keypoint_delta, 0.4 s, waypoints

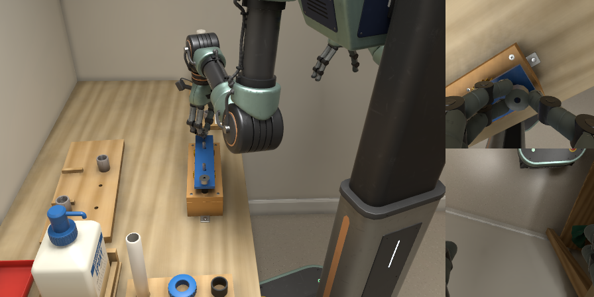R 368 563 1191, 0 100 0, -93 0 -38, 126, tips 0 -75 146, 12 74 147, -12 74 147. L -45 623 945, 0 100 -1, 52 1 85, 15, tips 0 16 145, 12 -15 146, -12 -17 147. Base. Camera 751, 1 59 81, 100 -1 0

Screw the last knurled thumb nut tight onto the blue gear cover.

R499500500501500500501500500i500500500m500500500 L500505500492500489508501514t500484494i500511496m500514495 B500500500
